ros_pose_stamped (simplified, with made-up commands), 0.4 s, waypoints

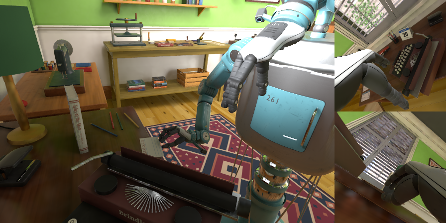R 401 -319 837, 95 -12 -29, 28 -11 95, 20, tips 15 30 124, 21 64 126, 4 64 125. L 471 39 1197, 0 0 -100, -100 0 0, 96, tips 15 12 123, 21 -106 124, 4 -106 125. Camera 812 222 1336, -55 -70 -45, -80 60 3
right_pose: {position: {x: 0.4007, y: -0.3193, z: 0.8372}, orientation: {x: 0.622, y: 0.508, z: 0.413, w: 0.430}}
right_gripper: {position: 0.0195}
right_thumb: {thumb_x: 0.0148, thumb_y: 0.0298, thumb_z: 0.1240}
right_index: {index_x: 0.0209, index_y: 0.0643, index_z: 0.1256}
right_middle: {middle_x: 0.0041, middle_y: 0.0643, middle_z: 0.1252}
left_pose: {position: {x: 0.4708, y: 0.0392, z: 1.1966}, orientation: {x: 0.707, y: -0.707, z: 0.000, w: 0.000}}
left_gripper: {position: 0.0960}
left_thumb: {thumb_x: 0.0152, thumb_y: 0.0120, thumb_z: 0.1231}
left_index: {index_x: 0.0212, index_y: -0.1057, index_z: 0.1242}
left_middle: {middle_x: 0.0041, middle_y: -0.1062, middle_z: 0.1253}

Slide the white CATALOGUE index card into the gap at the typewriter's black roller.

right_pose: {position: {x: 0.4233, y: -0.3261, z: 0.8333}, orientation: {x: 0.589, y: 0.470, z: 0.462, w: 0.469}}
right_gripper: {position: 0.0192}
right_thumb: {thumb_x: 0.0147, thumb_y: 0.0298, thumb_z: 0.1240}
right_index: {index_x: 0.0211, index_y: 0.0639, index_z: 0.1251}
right_middle: {middle_x: 0.0042, middle_y: 0.0645, middle_z: 0.1253}
left_pose: {position: {x: 0.4710, y: 0.0389, z: 1.1968}, orientation: {x: 0.707, y: -0.707, z: 0.000, w: 0.000}}
